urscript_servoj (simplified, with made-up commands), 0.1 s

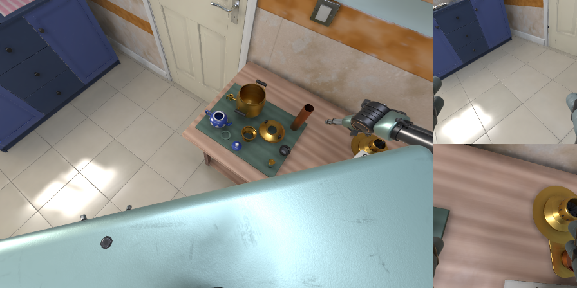R joints -34 68 99 28 -54 155, 359 -616 192, 26 -43 -86, -60 -77 20, 126, tips 0 -75 145, 12 74 147, -12 74 147. L joints -50 15 92 45 26 49, 250 374 104, 88 21 -42, 8 -95 -30, 126, tips 0 75 145, 12 -74 147, -12 -74 147. Torso joints 888. Base. Camera 108 -14 867, 40 -9 -91, -22 -98 0
right: servoj([-0.5869, 1.1938, 1.7362, 0.4811, -0.9416, 2.7013])
right: rq_move(0)
right: set_thumb([0.000, -0.075, 0.145])
right: set_index([0.012, 0.074, 0.147])
right: set_middle([-0.012, 0.074, 0.147])
left: servoj([-0.8682, 0.2595, 1.6035, 0.7798, 0.4506, 0.8557])
left: rq_move(0)
left: set_thumb([0.000, 0.075, 0.145])
left: set_index([0.012, -0.074, 0.147])
left: set_middle([-0.012, -0.074, 0.147])
set_torso([0.888])
set_base([0.000, 0.000, 0.0000])

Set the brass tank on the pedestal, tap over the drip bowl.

right: servoj([-0.5851, 1.1918, 1.7305, 0.4837, -0.9381, 2.6959])
right: set_index([0.012, 0.073, 0.146])
right: set_middle([-0.012, 0.073, 0.146])
left: servoj([-0.8696, 0.2566, 1.6066, 0.7799, 0.4502, 0.8510])
set_base([0.031, 0.050, -0.0433])
